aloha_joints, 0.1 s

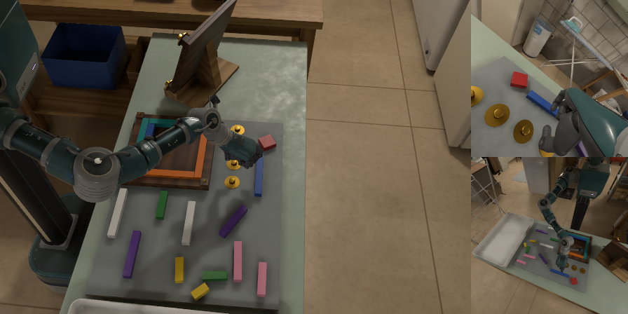R joints 73 20 -92 72 43 -58 66, 676 -4 65, -1 1 -100, 100 3 -1, 18, tips 17 24 106, 17 70 108, 7 44 74, -10 41 66, -22 39 60. Torso joints 732. Base. Camera 740 -774 1144, -6 59 -81, 99 10 -1
[1.270, 0.350, -1.606, 1.263, 0.750, -1.008, 1.143, 0.19, 0.017, 0.024, 0.106, 0.017, 0.070, 0.108, 0.007, 0.044, 0.074, -0.010, 0.041, 0.066, -0.022, 0.039, 0.060, 0.732, 0.000, 0.000, 0.000]

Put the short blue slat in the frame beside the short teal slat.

[1.246, 0.259, -1.590, 1.018, 0.793, -0.897, 1.016, 0.19, 0.017, 0.024, 0.106, 0.017, 0.070, 0.107, 0.007, 0.044, 0.074, -0.010, 0.041, 0.066, -0.021, 0.039, 0.060, 0.732, 0.000, 0.000, 0.000]
